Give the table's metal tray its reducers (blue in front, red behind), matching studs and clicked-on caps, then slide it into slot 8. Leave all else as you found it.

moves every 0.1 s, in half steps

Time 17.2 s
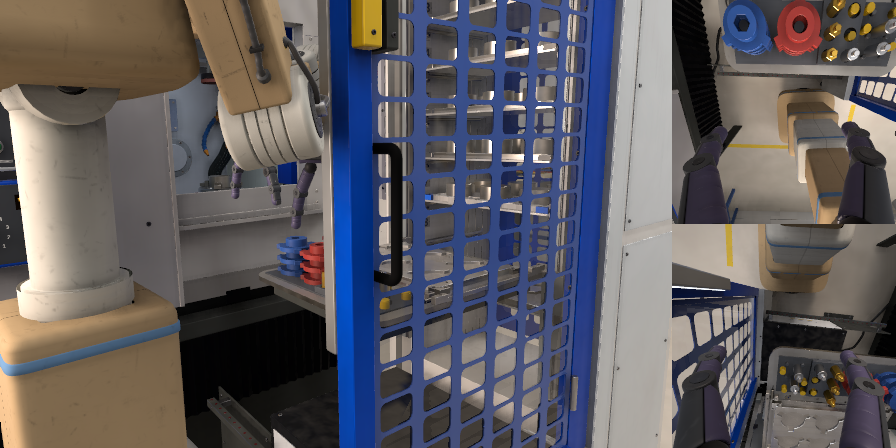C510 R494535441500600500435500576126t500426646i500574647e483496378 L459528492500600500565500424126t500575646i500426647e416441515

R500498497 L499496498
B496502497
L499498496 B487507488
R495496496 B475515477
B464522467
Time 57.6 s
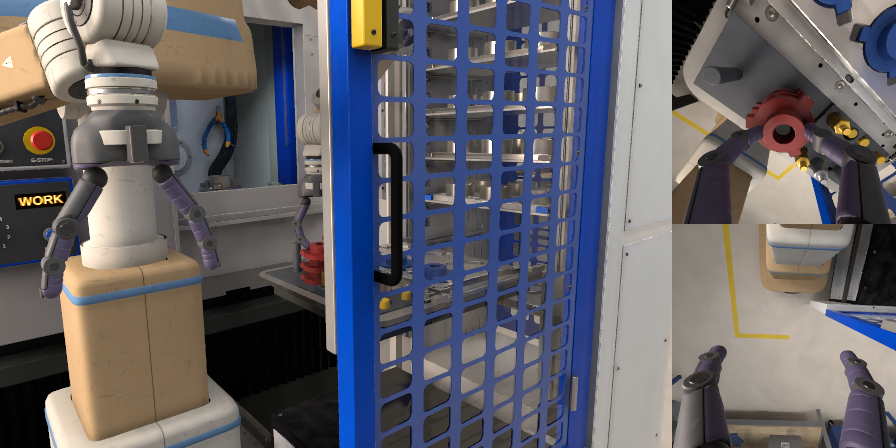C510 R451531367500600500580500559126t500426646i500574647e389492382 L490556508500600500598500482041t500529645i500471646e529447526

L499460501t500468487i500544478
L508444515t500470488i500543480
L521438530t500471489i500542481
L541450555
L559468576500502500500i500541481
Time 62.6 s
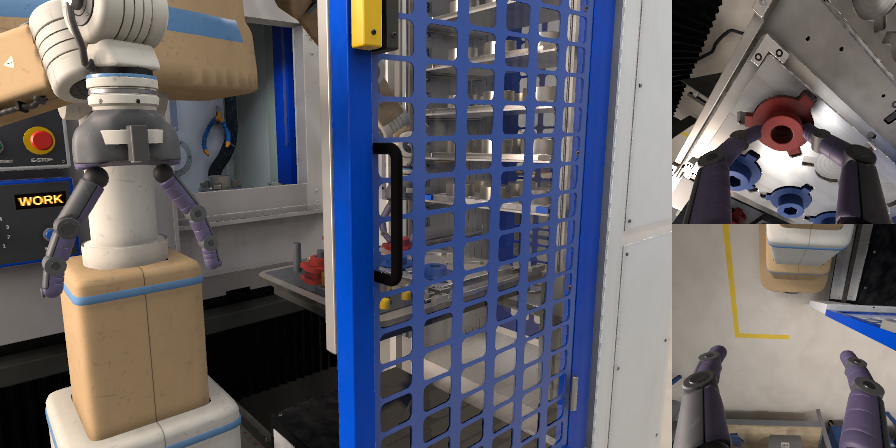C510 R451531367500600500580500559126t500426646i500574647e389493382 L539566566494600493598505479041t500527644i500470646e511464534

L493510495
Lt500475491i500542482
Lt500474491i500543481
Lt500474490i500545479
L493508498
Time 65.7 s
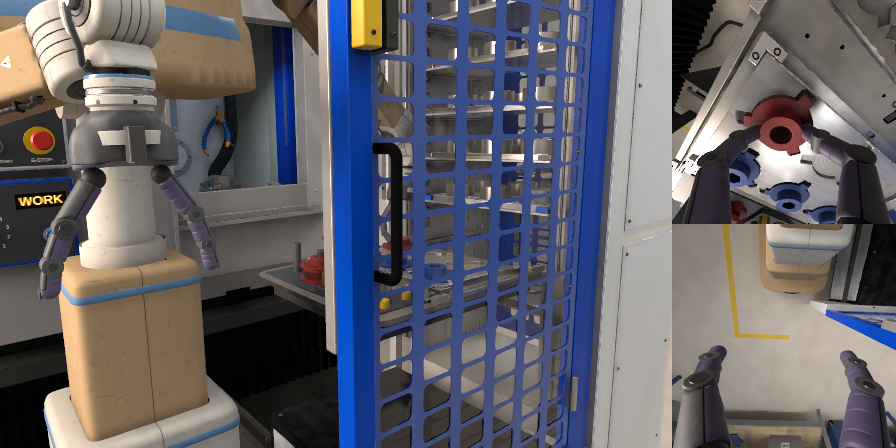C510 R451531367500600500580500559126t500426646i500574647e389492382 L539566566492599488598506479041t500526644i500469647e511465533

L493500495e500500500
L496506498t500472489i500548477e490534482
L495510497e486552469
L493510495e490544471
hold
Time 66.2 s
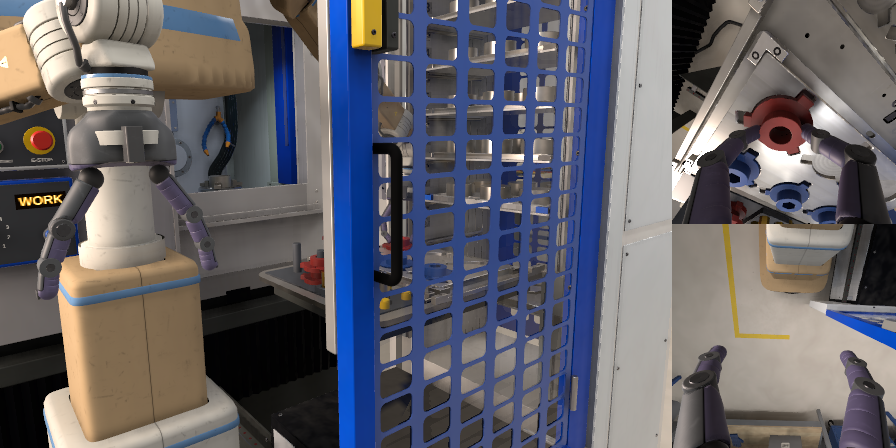C510 R451531367500600500580500559126t500426646i500574647e389492382 L539566566492599488598505479041t500525644i500468647e509470530

hold
hold
L493504498t500472489i500549476e507494505
L497500500t500478493i500539485e509484508
L499498501t500492498i500514497e508488506
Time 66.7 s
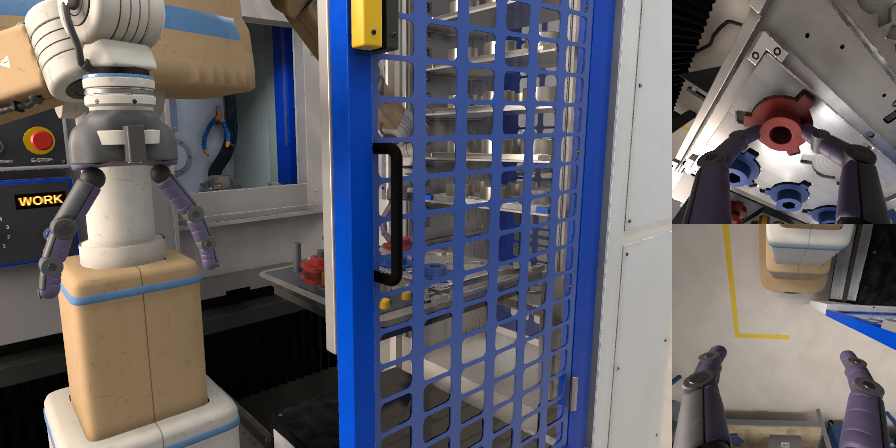C510 R451531367500600500580500559126t500426646i500574647e389492382 L539566566492599488598506479041t500526644i500468647e510469530

Lt500501500i500499500e504496502
L495500497499500501500t500503500i500497500
Lt500504500i500498500
Li500499500
L494498500501500501500e505490506
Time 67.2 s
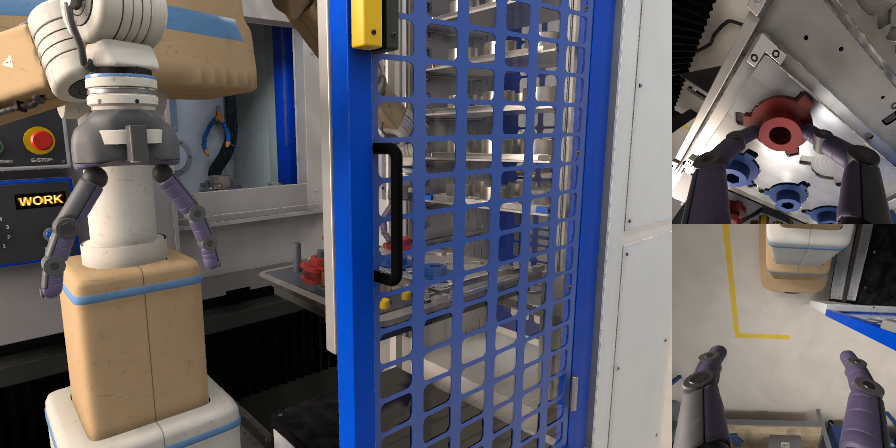C510 R451531367500600500580500559126t500426646i500574647e389492382 L540566566492599488598506479046t500528643i500465647e510468531

L494498500507500496500t500503501e518448527
L492496497512500492500t500504501e533420532
L486494493512498489500t500504502e537422518
L489494494513500488500t500502501
L492494494513500491500t500500501
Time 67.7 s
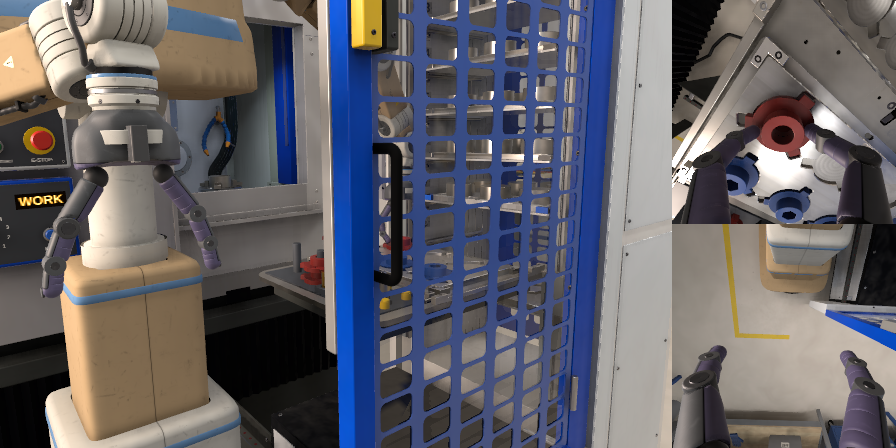C510 R451531367500600500580500559126t500426646i500574647e389492382 L539566566498600497598501480050t500531644i500465646e518452535

Lt500499500
Lt500498499
hold
hold
Lt500502501i500501500
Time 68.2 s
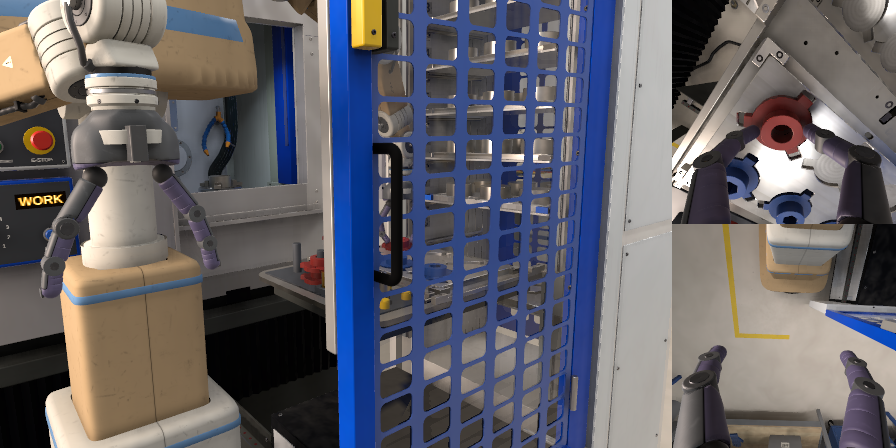C510 R451531367500600500580500559126t500426646i500574647e389492382 L539566566500600500598500480049t500530644i500464647e519450535

Lt500504503i500505500
Lt500503502
Li500505500
Li500501500
Lt500490498i500515496
L497496500t500477494i500532489
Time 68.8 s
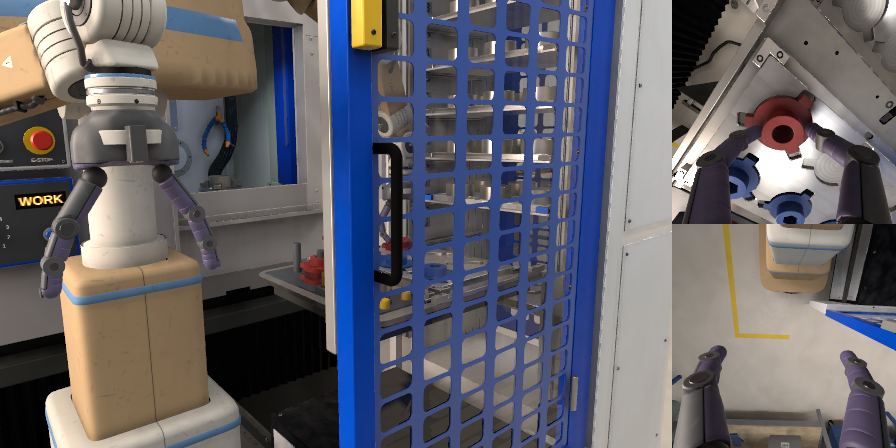C510 R451531367500600500580500559126t500426646i500574647e389492382 L538566566500600500598500480045t500531645i500469646e519450535

Lt500468487i500546477
Lt500468486i500547475
L497494500t500468486i500547476
L497490500t500470488i500545479
L496486498t500471489i500543480
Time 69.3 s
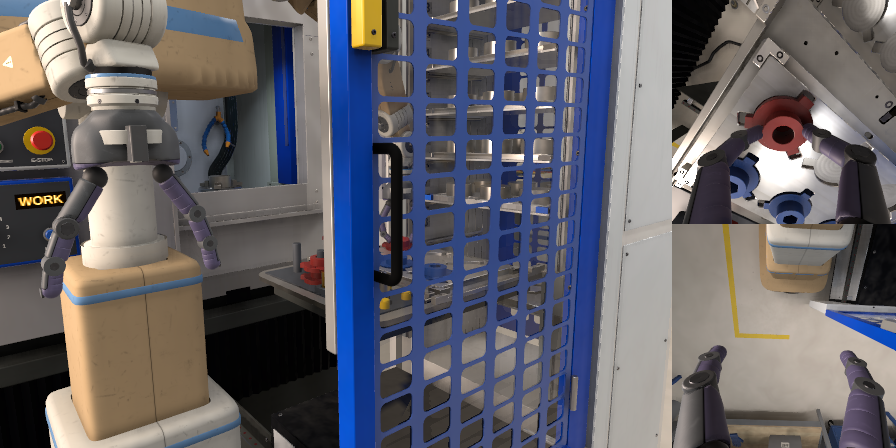C510 R451531367500600500580500559126t500426646i500574647e389492382 L539566566500600500598500480041t500528645i500471646e520450535

L493486498t500472490i500542481
L493490498t500473490
Li500541482
Lt500474490
Li500540483
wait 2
L496494498
hold
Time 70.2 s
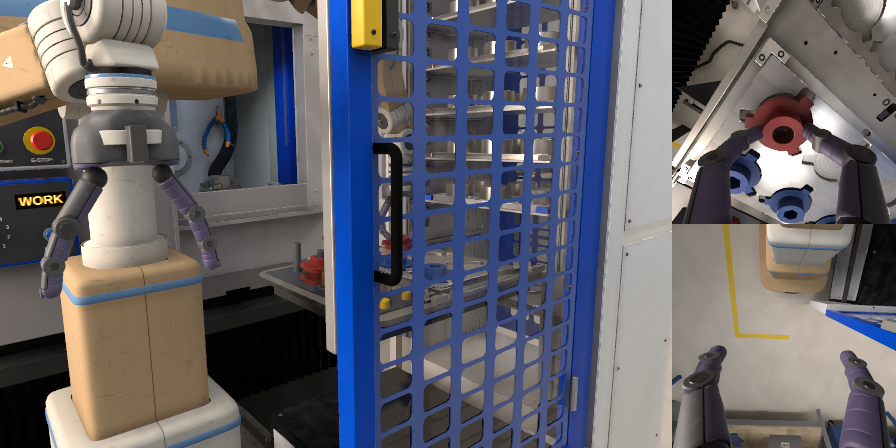C510 R451531367500600500580500559126t500426646i500574647e389492382 L538564566500600500598500480041t500528645i500471646e521448535

hold
L497496500499500499500
L497498503493500498500
L497498503487498498500
L496498504485498498500
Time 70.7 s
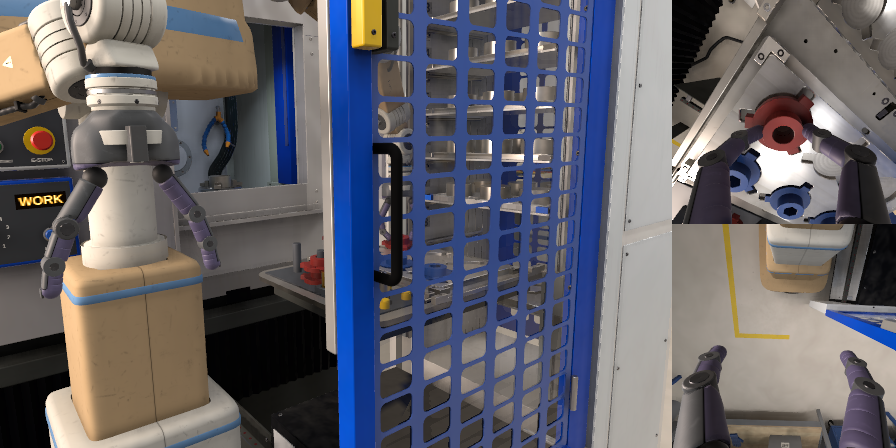C510 R451531367500600500580500559126t500426646i500574647e389492382 L538564566500600497598499480041t500528645i500471646e518450536

L497498505486500499500
L496498504492500499500
hold
hold
hold
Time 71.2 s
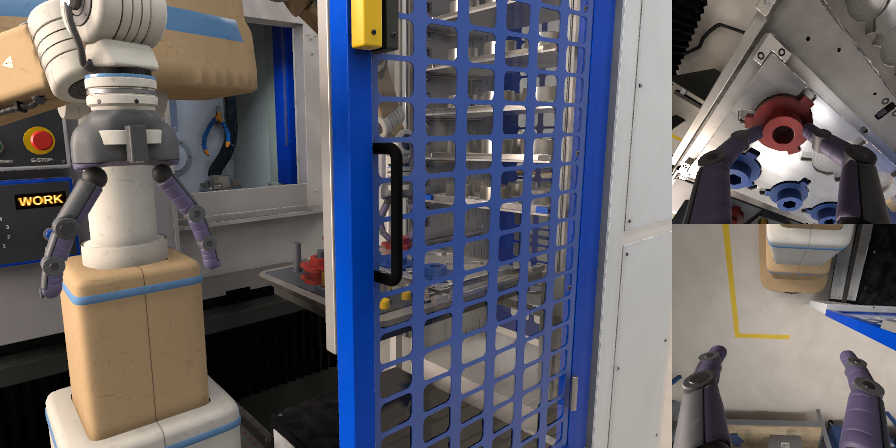C510 R451531367500600500580500559126t500426646i500574647e389492382 L538565566501599489598497481041t500528645i500471646e514454537

L499496499
L499498499
L499500499
L497500500
L496500498
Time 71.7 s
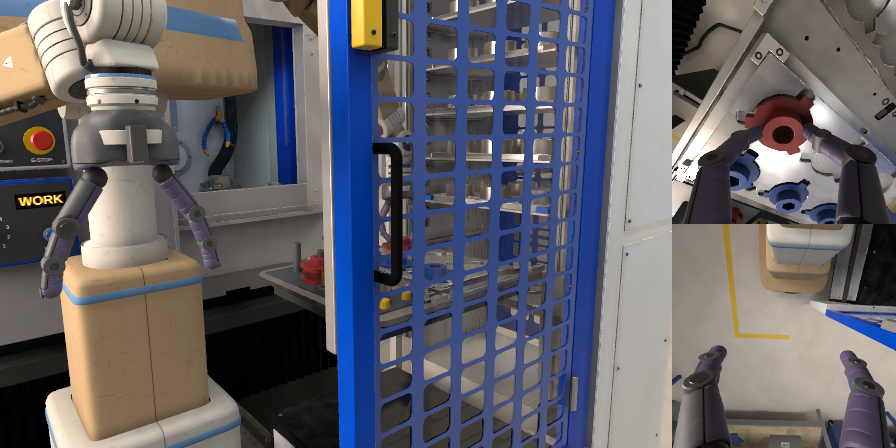C510 R451531367500600500580500559126t500426646i500574647e389492382 L538566566501599489598497481041t500528645i500471646e513455537

L494500500
L496502498
L496504498
L496504498
L496504498t500475491i500542482
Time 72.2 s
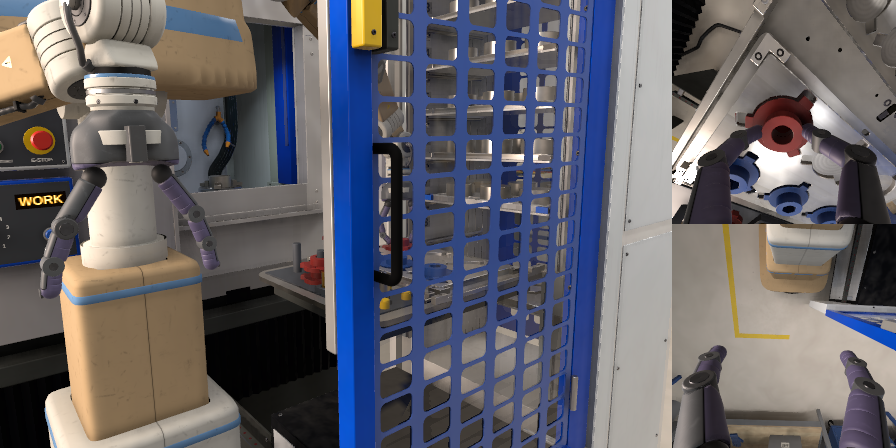C510 R451531367500600500580500559126t500426646i500574647e389492382 L538566566502599489598496481041t500527644i500470646e512457537

L496504498
hold
hold
L496498498
L496496501t500476492i500541482
L497498500504500502500
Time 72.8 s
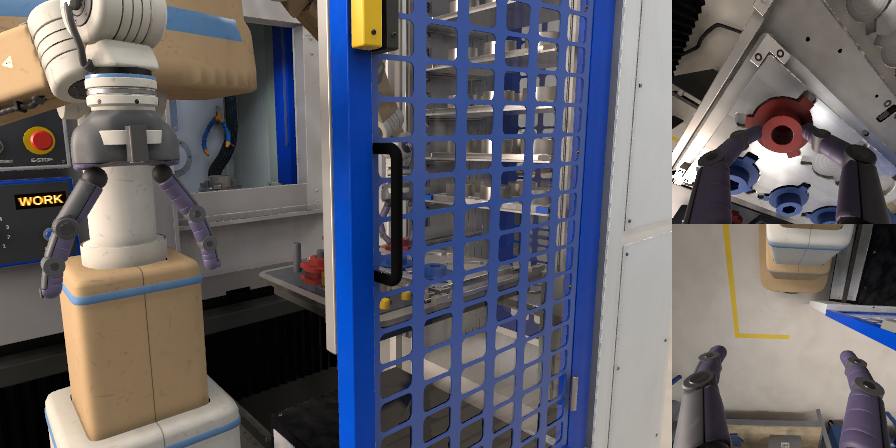C510 R451531367500600500580500559126t500426646i500574647e389492382 L538567567501599489598496481041t500527644i500470647e512457537

L496500498508500503500
L499498496510500505500
L499496496510500505500t500476492i500539484
L499496496510500505500t500477492i500537484
L497498497508500503500t500478493i500537485
